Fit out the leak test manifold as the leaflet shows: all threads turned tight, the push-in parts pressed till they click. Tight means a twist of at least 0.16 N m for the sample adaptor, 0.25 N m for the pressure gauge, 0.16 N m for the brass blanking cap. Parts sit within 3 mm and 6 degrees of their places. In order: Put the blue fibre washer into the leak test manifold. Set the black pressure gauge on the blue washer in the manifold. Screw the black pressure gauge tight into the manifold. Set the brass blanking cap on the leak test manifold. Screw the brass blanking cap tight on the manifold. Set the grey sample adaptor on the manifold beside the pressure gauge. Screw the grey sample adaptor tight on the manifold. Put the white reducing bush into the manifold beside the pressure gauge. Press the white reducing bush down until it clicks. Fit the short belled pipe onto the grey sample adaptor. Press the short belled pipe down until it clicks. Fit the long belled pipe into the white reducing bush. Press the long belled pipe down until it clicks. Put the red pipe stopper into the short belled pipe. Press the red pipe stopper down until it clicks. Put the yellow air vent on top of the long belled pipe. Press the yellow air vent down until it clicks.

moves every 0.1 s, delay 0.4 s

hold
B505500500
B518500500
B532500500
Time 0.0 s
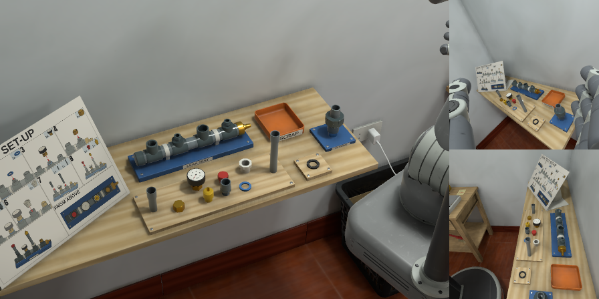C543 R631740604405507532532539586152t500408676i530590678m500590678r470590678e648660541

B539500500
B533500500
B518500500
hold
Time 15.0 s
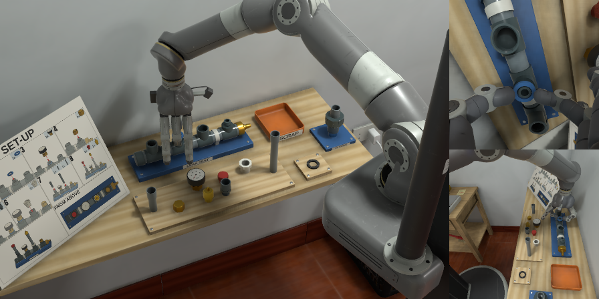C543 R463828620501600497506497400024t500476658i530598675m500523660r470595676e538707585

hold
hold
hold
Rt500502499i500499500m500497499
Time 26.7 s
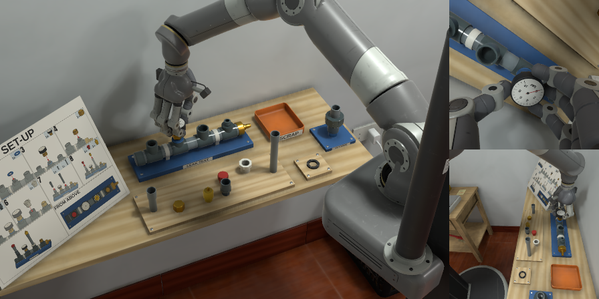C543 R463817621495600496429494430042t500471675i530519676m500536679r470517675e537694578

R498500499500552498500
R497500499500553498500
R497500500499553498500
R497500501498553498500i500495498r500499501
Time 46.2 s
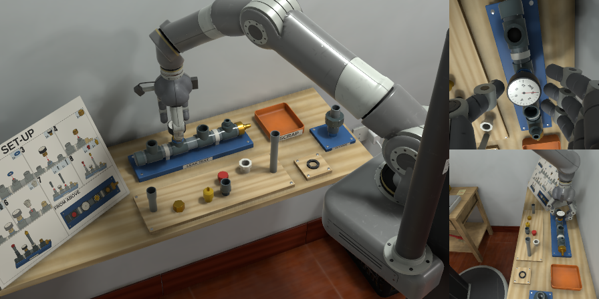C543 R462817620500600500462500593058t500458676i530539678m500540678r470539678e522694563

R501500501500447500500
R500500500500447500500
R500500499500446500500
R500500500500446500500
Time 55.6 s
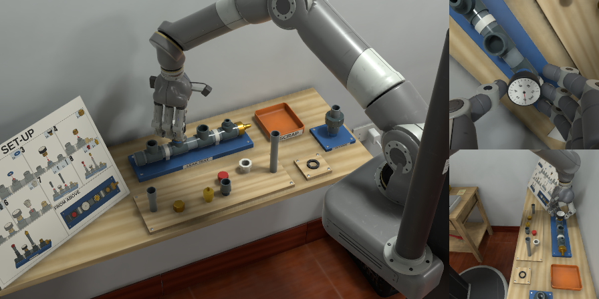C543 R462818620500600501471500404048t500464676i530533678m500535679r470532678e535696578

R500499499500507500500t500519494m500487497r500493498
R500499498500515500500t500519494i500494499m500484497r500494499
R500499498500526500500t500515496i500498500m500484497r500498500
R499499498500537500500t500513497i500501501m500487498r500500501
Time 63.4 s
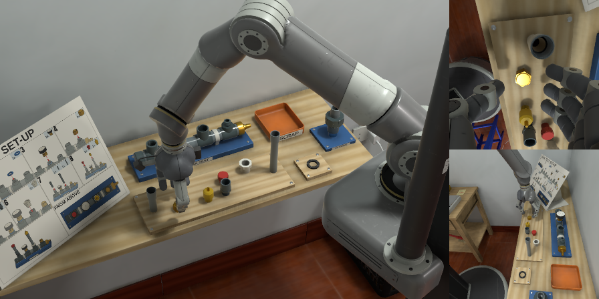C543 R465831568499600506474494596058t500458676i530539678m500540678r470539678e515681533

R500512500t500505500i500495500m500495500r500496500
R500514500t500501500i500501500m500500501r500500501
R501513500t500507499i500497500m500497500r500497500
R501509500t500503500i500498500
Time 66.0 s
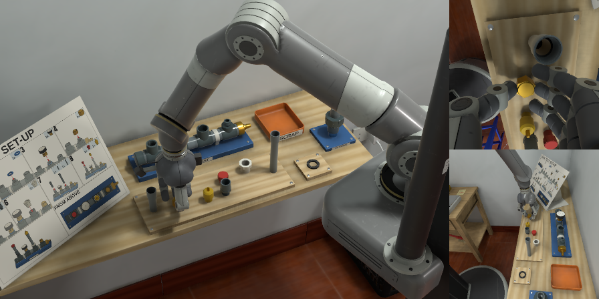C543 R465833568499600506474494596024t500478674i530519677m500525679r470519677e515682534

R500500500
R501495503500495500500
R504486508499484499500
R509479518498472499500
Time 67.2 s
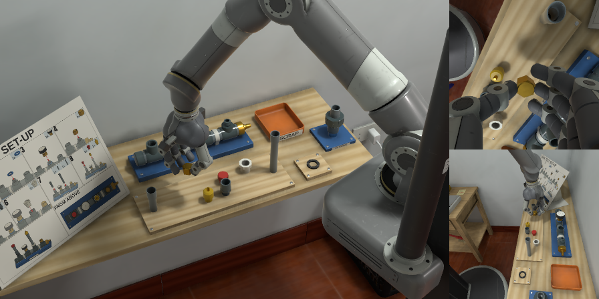C543 R474817586498600501412498548023t500478675i530518677m500525679r470518677e533673556

R518494540498459502500
R518496539498460502500
R518498538499461502500
R517500537499461502500e525519526
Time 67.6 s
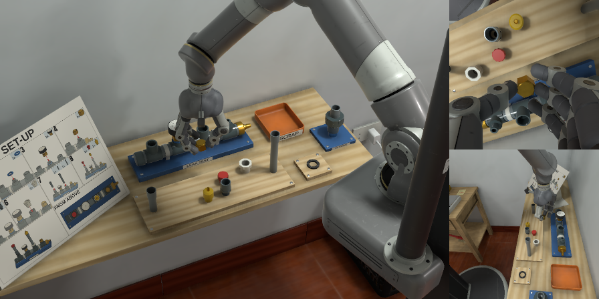C543 R483813604498600497401498486023t500478675i530518677m500525679r470518677e546676571

R516503535499461503500e527524529
R516506534498460503500e531531531
R513510528499465503500e525531526
R509514519499473503500i500499500m500489497r500499500
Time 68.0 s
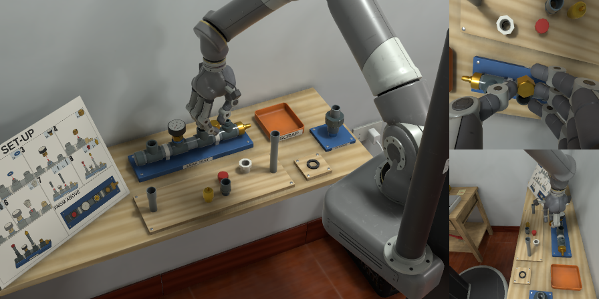C543 R491812621498600494427494432023t500478675i530518677m500525679r470518677e557683584

R503511508500483502500
R500504502501493501500
hold
hold
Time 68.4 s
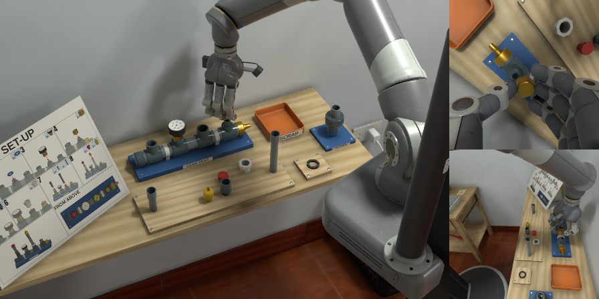C543 R497816636498599489478489403023t500478675i530517677m500525679r470518677e567695595

R500504500
R500508500
R500508500
R500506500t500506499
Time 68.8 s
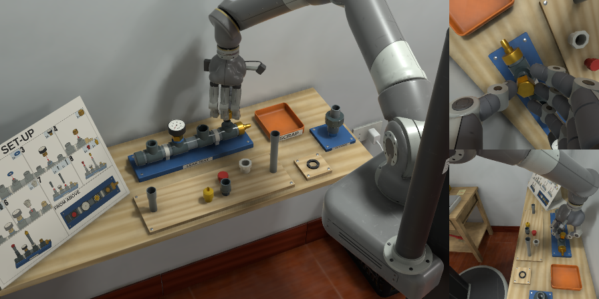C543 R497817636498599490485490402023t500478675i530517677m500525679r470517677e568696595

R500505500
R500504500
R500503499t500506498i500501500m500491497r500501500
R500502499t500504499m500491498
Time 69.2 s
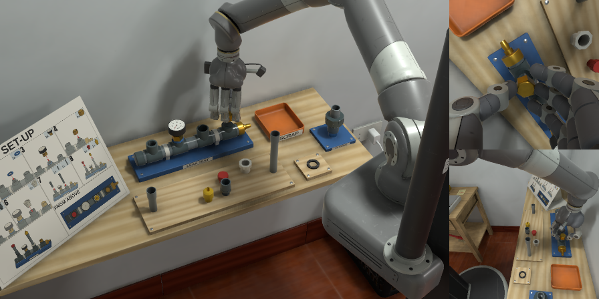C543 R497820636498599490484490402023t500478675i530517677m500525679r470517677e567698596

R500501500t500503499i500502501m500492498r500502501
R500501500500501500500
R500501500500505500500t500502500m500492498
R501501500500510500500t500502499i500501500r500501500
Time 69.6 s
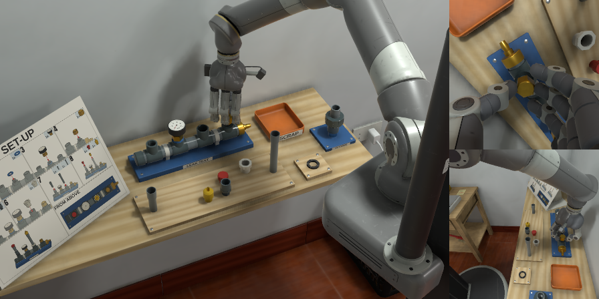C543 R497822636498599490484490402024t500478676i530517677m500525679r470517677e567699596

R501501500500517500500i500501500m500493498
R501501500500523500500t500501499r500501500
R501501500500531500500t500502499m500492498
R502500499500539500500t500504499i500499500m500491498r500499500
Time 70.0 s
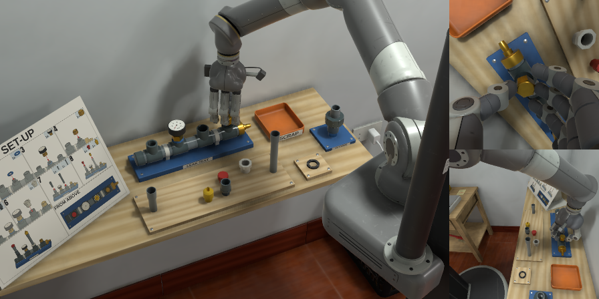C543 R497822636497600491477490403024t500477676i530519677m500525679r470519678e567698596

R502501498500544500500t500507498i500498499m500489497r500498499e488482487
R501501499500548500500t500508498r500497499e476478480
R501500498500549499500t500507498r500498499
R500500498500549499500m500490497
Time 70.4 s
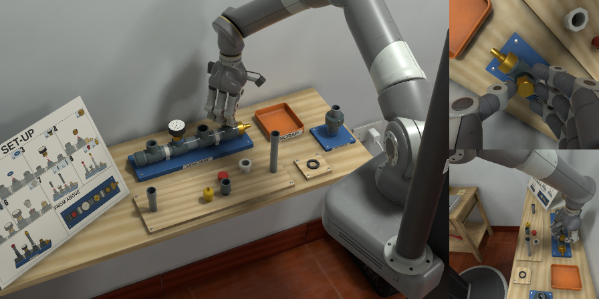C543 R498822636494600492442490419024t500477676i530519677m500525679r470520678e567695594

R500501499500550498500t500506498
R499500499500552497500m500491497r500501500
R498500499499553497500t500505499
R498500500498553497500
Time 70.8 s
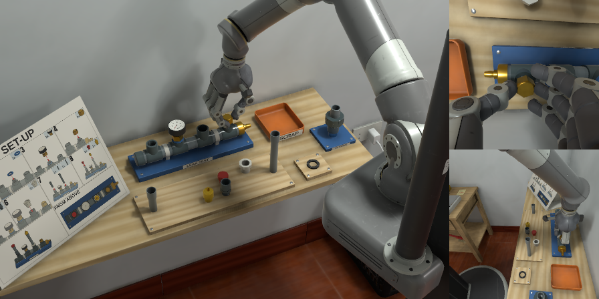C543 R498822635491600499401491487023t500478676i530518677m500525679r470517677e558687586

R499500500498554498500t500506498
R499501500498554498500m500491498
R499501501498554498500
R499501501498555499500
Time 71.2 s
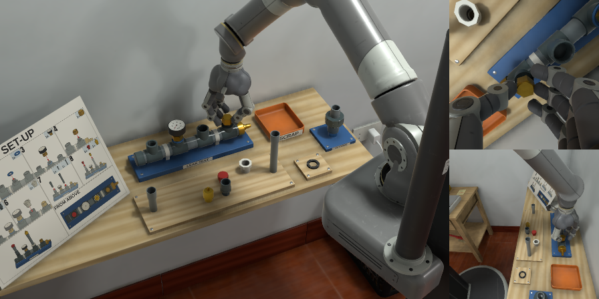C543 R498822635495600503416495555024t500477676i530518677m500524678r470518677e546685579

R500501501499555500500
R500501501499554500500
R500501501500554500500
R500500500500554500500
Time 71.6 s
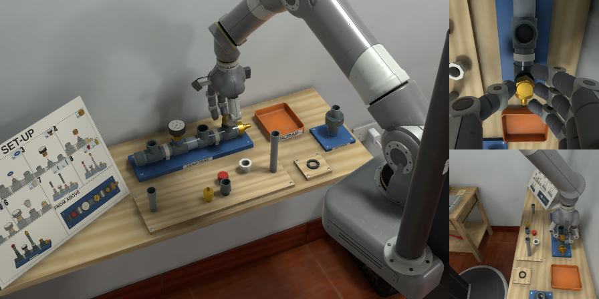C543 R497822635500600501484499599023t500476676i530518677m500523678r470518677e537687573

R500500500500554500500t500509497m500493498r500499500
R500501500500554500500
R501501500500554500500
R501501500500555500500
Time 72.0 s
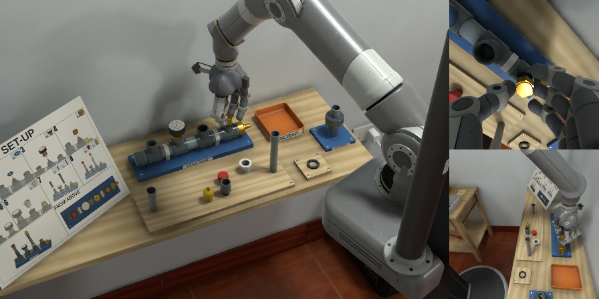C543 R497822635500600500563500577024t500476676i530518677m500523678r470518677e530689567

R501501500500555500500
R501500500500554500500
R501501500500549500500
R501501500500540500500
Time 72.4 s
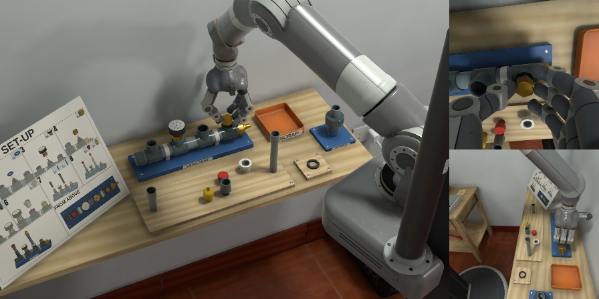C543 R497822635500600500600500505023t500476676i530518677m500523678r470517677e522692561

R501500500500526500500
R501500500500511500500
hold
hold
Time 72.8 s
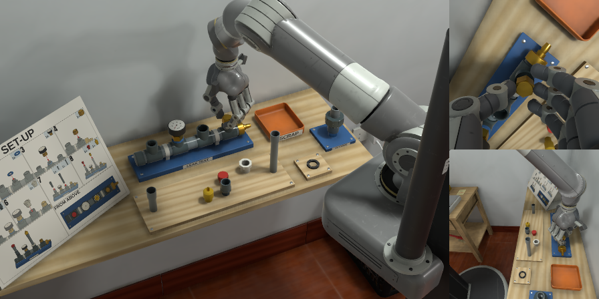C543 R497822635500600500575500433023t500476676i530518677m500523678r470517677e516697556

Rt500506498m500495499r500501500
R501501500500498499500t500502499m500498499r500501500
R501501500500496500500t500499500i500501500m500501500
R500501499500493500500t500498500i500503500m500502500r500502500
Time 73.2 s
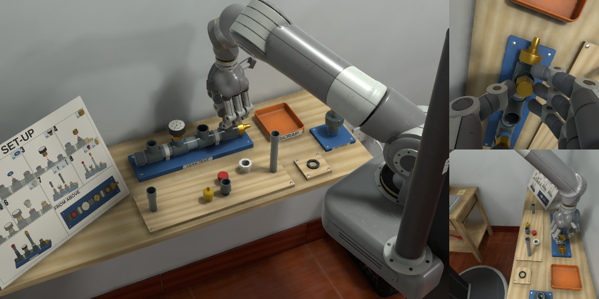C543 R497822635500600500563500422024t500476676i530518677m500523678r470517677e515698555

R500502499500482500500t500497500i500504500m500503500r500503500
R500503500500469500500t500496500i500505500m500504500r500505500
R500503501500458500500t500494500i500507501r500508501
R500501500500450500500t500496500i500506501r500507501
R500500500500447500500i500505501r500505501
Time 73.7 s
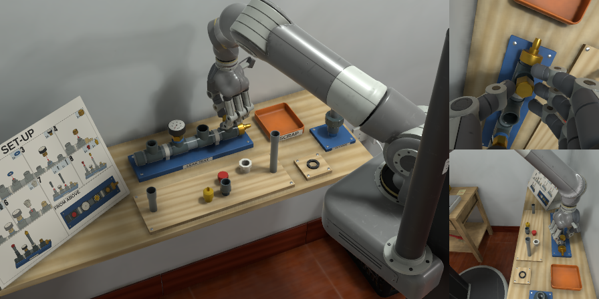C543 R497823635500600500570500428027t500474676i530519677m500525678r470519677e516697556

R500500500500447500500
R500500500500446500500
R500499500500446501500
R500499500500447501500r500501500
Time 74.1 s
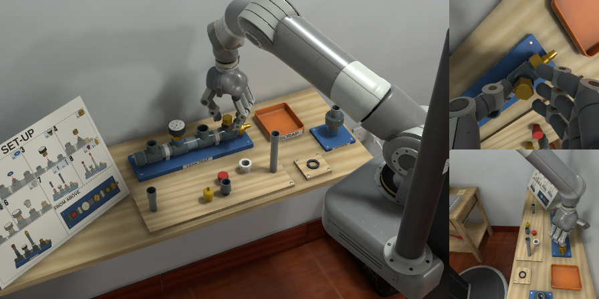C543 R497824635501600500600499498036t500469676i530527677m500528678r470527678e522693562

R501500500499447500500
R500500500499446499500t500500499
R500500500500446500500
R500500500500447501500
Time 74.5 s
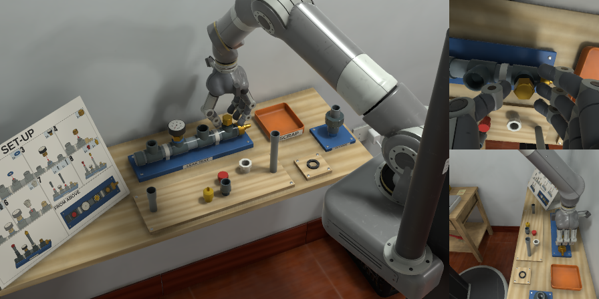C543 R497824635500600501576500564036t500469676i530528678m500528678r470528678e529689568

R501500500500447500500
R500500500500447500500
R500500500500447500500
R500499500500446500500
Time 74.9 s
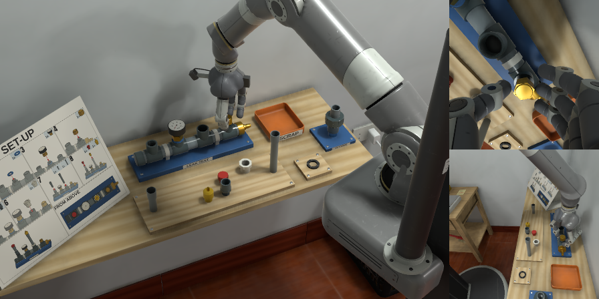C543 R497824635500600500504500600036t500469676i530528678m500528678r470529678e536688574

R500500500500446500500
R500500500499447500500
R501500500499447500500
R501500500500447500500
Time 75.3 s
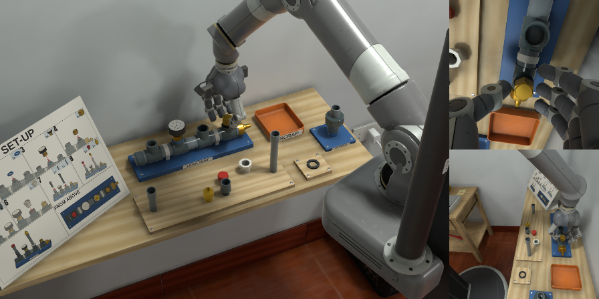C543 R497824635500600501429499571036t500469675i530528678m500528678r470529678e543688579

R500500500500447500500
R499500499500446500500
R500500500500448500500
R500500500500456500500
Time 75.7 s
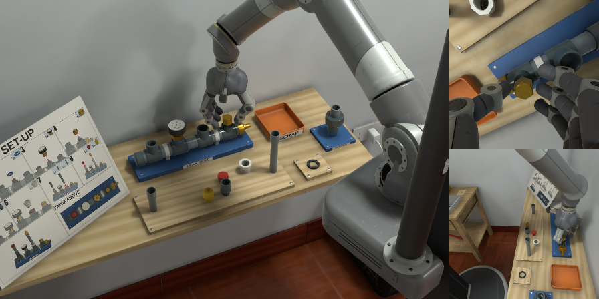C543 R497824635500600500401500486036t500469675i530528678m500528678r470529678e550689584

R500500500500466500500
R500500500500481500500
hold
hold
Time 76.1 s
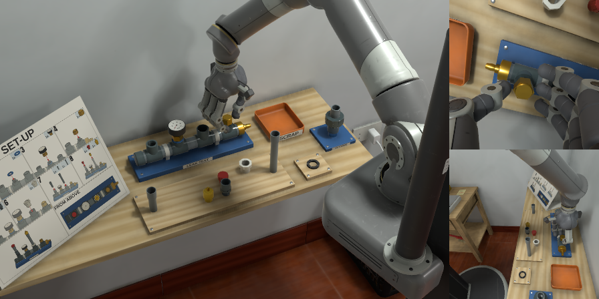C543 R497824635500600500433500426036t500469675i530528678m500528678r470529678e556691588

Rt500503500i500497500m500495499r500496500
Rt500511500i500489500m500489499r500489500
Rm500489500r500489500
Rt500506500i500496500m500500501r500495500
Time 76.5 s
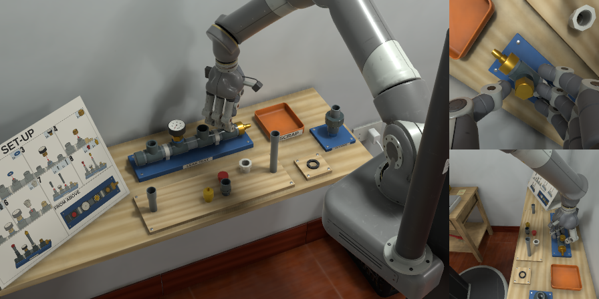C543 R497824635500600500453500412036t500469675i530528678m500528678r470528678e557691589

Rt500501500m500499500r500501500
R500501500t500510496i500497498m500493497r500497498
Rt500519492i500491497m500487495r500491497
Rt500526489i500488496m500483494r500488496
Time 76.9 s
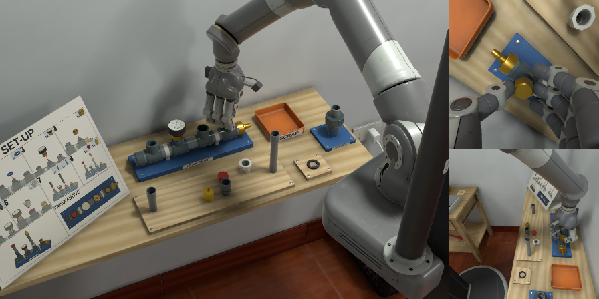C543 R497824635500600500452500412026t500475676i530520678m500524679r470519678e557691589

R500500499500501500500t500524489
R499499498500507500500t500523490i500494498m500480494r500494498
R499499498500515500500m500479493
R499500498500526500500t500521491
R499499498500537500500t500520491
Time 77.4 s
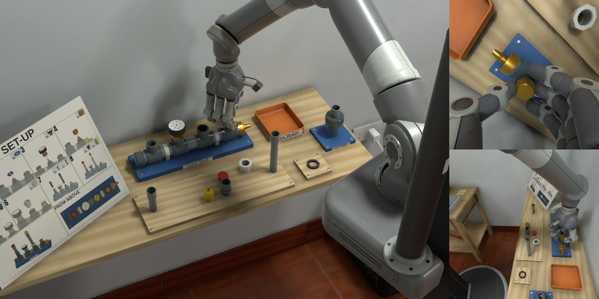C543 R498824636500600500452500412022t500479675i530510674m500525678r470510675e557691589

R498499498501546500500t500519492i500500501m500479494r500501501
R498500498501553499500t500518493i500501501m500480494
R498499498500556499500
R497500499500556500500t500516493i500502500m500481494r500502500
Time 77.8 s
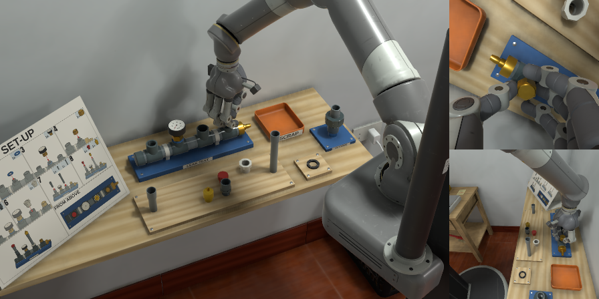C543 R498824636500600499428499430022t500480675i530506673m500525679r470506673e555690587

R497500500500556500500t500516494m500482495
R498499500500557500500t500515494i500502501r500502501
R498500501500558499500t500516494
R498500501500559499500
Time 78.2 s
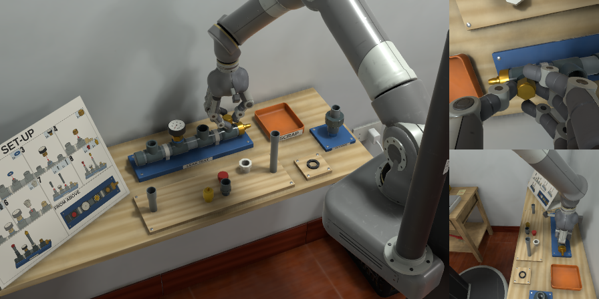C543 R498824635500600500401500513022t500479675i530507674m500525679r470508674e548688582

R498500501501559500500
R499500502501558500500
R499500502500558500500
R500500502500559500500t500515494m500483495
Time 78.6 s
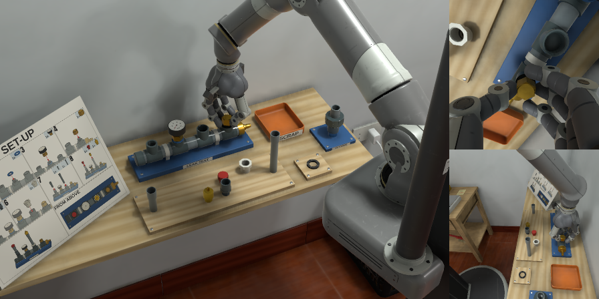C543 R498824635500600499437500578022t500479675i530509675m500524679r470510675e541688577

R500500502500559500500
R501500502500558500500
R501500502500558500500
R502500502500559500500
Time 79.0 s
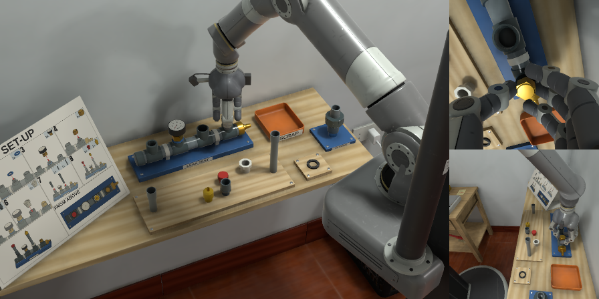C543 R497824635500600500521500598022t500479675i530510675m500524679r470510675e533688571

R502500501500559500500
R502500501500558500500t500514495i500501500m500484495r500501500
R503500501500558500500
R503500500500558500500
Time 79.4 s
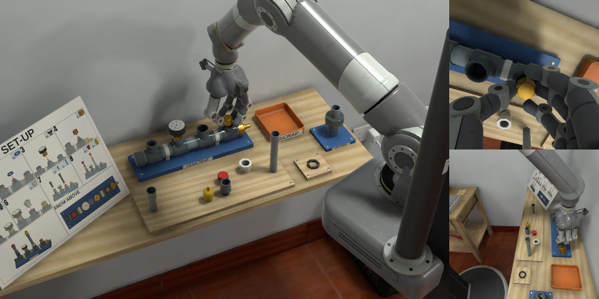C543 R497824635500600500589500546023t500479675i530510675m500524679r470510675e525692564

R502500500500550500500
R502500499500539500500
R502500499500523500500
hold
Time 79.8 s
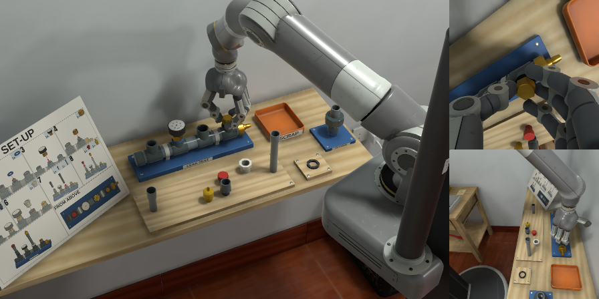C543 R497824635500600500592500460023t500478676i530510675m500524679r470510675e517697558

hold
R500500500
hold
hold
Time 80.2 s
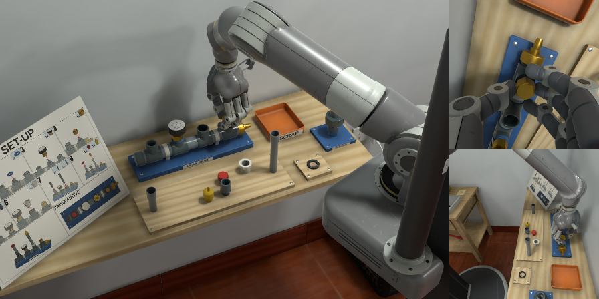C543 R497824636500600500563500423023t500478676i530510675m500524679r470510675e514700555

hold
hold
hold
hold
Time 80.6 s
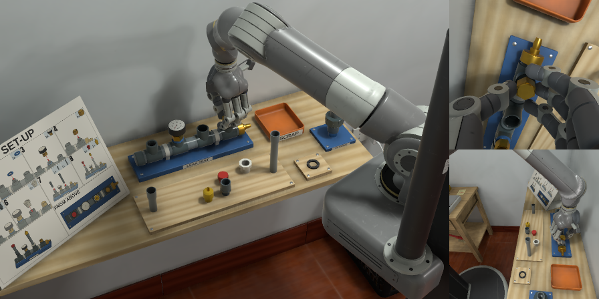C543 R497824636500600500563500423023t500478676i530510675m500525679r470510675e514700555

hold
R500500500
Rt500508497m500491497
R501500499t500501500m500499500
R502500498500499500500t500498500i500501500m500501500r500501500
R502500498500496500500t500497500i500503500m500502500r500503500
R501500499500489500500t500497499i500505500m500504500r500505500
R500500500500478500500t500495499i500511501m500507499r500511501
R500500500500465500500t500493499i500513502m500504499r500513502
R501500500500455500500i500511502m500500499r500511502
R500499500500449500500t500498500i500507502r500507502
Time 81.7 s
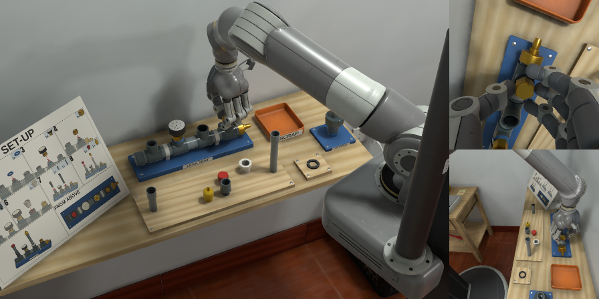C543 R497824635500600500567500426028t500474676i530512675m500526679r470512675e515699556

R500499500500447500500i500504501r500504501
R500500500500446500500
R500500500499447500500i500502500
R500499501499447500500r500501500
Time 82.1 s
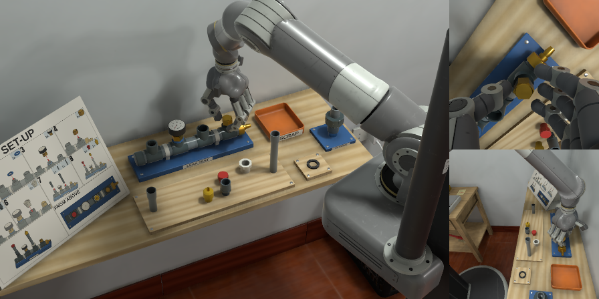C543 R497824635500600500599500485038t500468675i530526677m500530678r470526677e520695560

R500499501500447500500
R500500500500447500500
R500500500500447500500
R501500500499447500500
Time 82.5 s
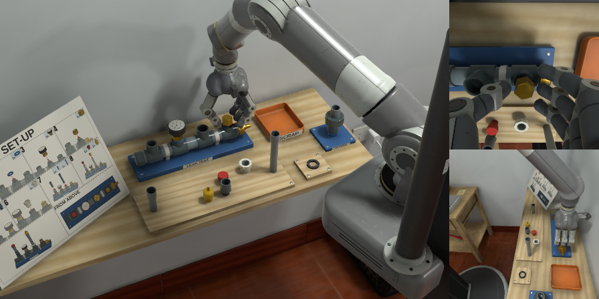C543 R497824635500600500584500554037t500469675i530528678m500529678r470528678e527691566

R501500500499447500500
R500500500500447501500
R500500499500447501500
R500500500500447500500
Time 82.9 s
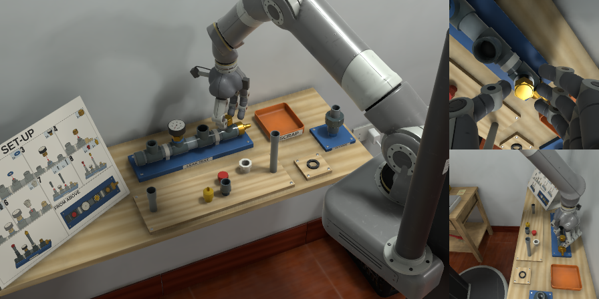C543 R497824635500600501518499598037t500469675i530529678m500529678r470528678e534689572

R500500500500446499500
R500500500500446500500
R500500500499447500500
R501500500499447500500
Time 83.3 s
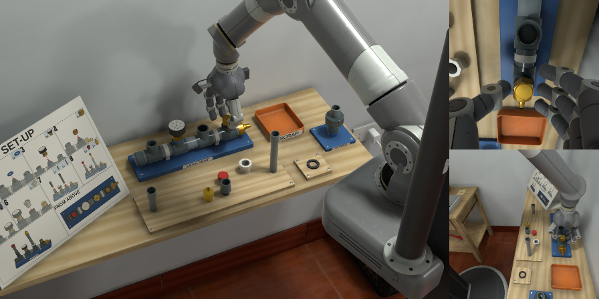C543 R497824635500600500440499580037t500469675i530529678m500529678r470529678e542688578

R500500500500447500500
R500500500500447500500
R500500500500447500500
R500500500500451500500
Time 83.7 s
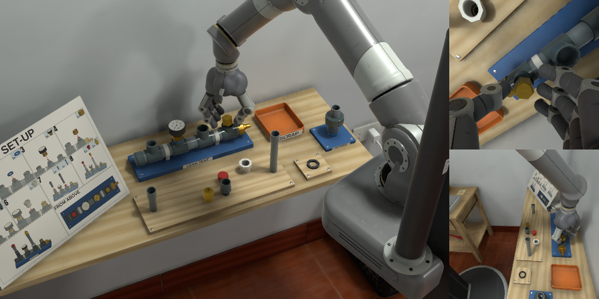C543 R497824635500600500400500510037t500469675i530529678m500529678r470529678e549689583

R500500500500460500500
R500500500500473500500
R500500500500487500500
hold
